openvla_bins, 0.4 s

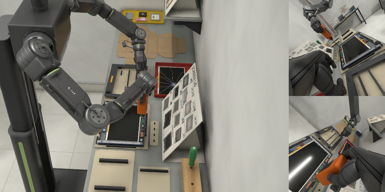R -11 18 1726, -4 78 63, 0 -63 78, 36, tips 16 21 104, 16 70 107, 2 68 106, -11 67 102, -23 68 92. L -37 -126 2063, -2 91 42, -14 -41 90, 17, tips 14 -19 90, 14 -61 92, 6 -36 63, -8 -34 55, -18 -33 50. Base. Camera 1340, 2 -77 -64

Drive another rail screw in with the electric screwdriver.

130 81 182 128 166 158 65 127 128 128 128 128 128 128 128 128 128 128 128 128 128 128 128 128 128 128 128 128 56 128 128 128 128 128 128 128 128 128 128 128 128 128 128 128 128 128 128
